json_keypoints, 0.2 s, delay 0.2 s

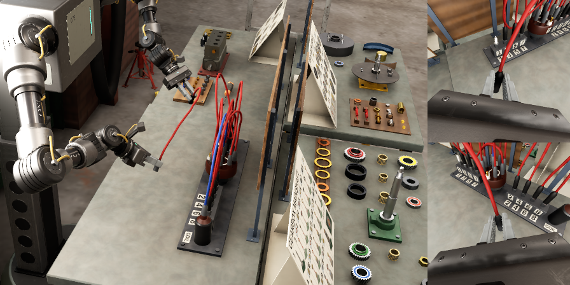R 431 -156 165, 65 45 -61, 67 -71 19, 15. L 440 333 158, 73 -36 -58, -57 -79 -23, 17. Base. Camera 810 -1589 1219, -11 83 -55, 98 18 7
{"right": {"points": [352.9, -211.0, 238.3, 419.2, -144.0, 162.1, 442.8, -168.9, 168.6]}, "left": {"points": [352.9, 376.6, 228.2, 429.5, 318.6, 154.0, 451.0, 347.9, 162.6]}, "base": [0.0, 0.0, 0.000]}

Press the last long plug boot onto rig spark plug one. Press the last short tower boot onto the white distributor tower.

{"right": {"points": [382.7, -130.1, 212.1, 479.3, -68.6, 174.9, 488.9, -86.4, 176.1]}, "left": {"points": [402.4, 329.9, 201.6, 508.5, 284.8, 166.8, 515.1, 303.6, 168.2]}}
